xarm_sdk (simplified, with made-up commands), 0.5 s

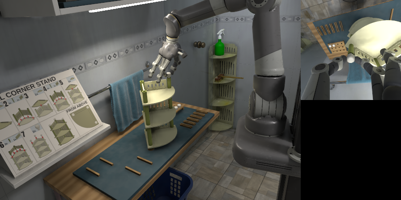R 542 -217 389, 22 -14 -97, 49 87 -1, 20, tips 0 -23 176, 30 94 176, 0 20 178, -30 100 175. Base. Camera 100 949 802, 40 -82 -42, -91 -40 -9
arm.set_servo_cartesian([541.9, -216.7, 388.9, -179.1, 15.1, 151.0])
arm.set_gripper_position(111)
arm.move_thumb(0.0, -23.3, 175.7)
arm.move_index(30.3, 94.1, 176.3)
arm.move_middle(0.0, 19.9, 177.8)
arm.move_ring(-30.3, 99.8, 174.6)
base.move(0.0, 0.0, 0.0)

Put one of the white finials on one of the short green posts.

arm.set_servo_cartesian([541.9, -216.6, 385.5, -179.1, 15.2, 151.0])
arm.set_gripper_position(28)
arm.move_thumb(0.0, -18.1, 173.8)
arm.move_index(30.3, 94.0, 176.4)
arm.move_middle(0.0, 12.0, 174.9)
arm.move_ring(-30.3, 100.2, 174.4)
